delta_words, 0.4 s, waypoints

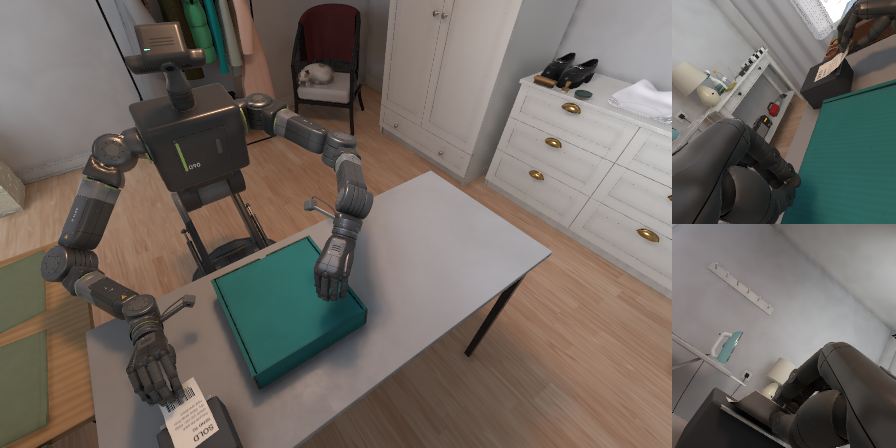R -323 678 213, 51 47 -72, 27 -88 -38, 0, tips 15 40 124, 21 51 125, 4 52 125, -11 49 121, -27 49 110. L -36 641 415, -11 95 -29, 34 31 89, 0, tips 13 -44 122, 22 -51 126, 4 -51 125, -13 -51 122, -28 -52 110. Base. Camera 782, -1 71 71, 100 1 0

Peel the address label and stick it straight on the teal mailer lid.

R left 2 up 19 away 2 tipaway 1t501507497i500494498m500498498l500500500 L right 0 tipaway 0t501500500i499501500m500501500r500500500l500500500 B501500500
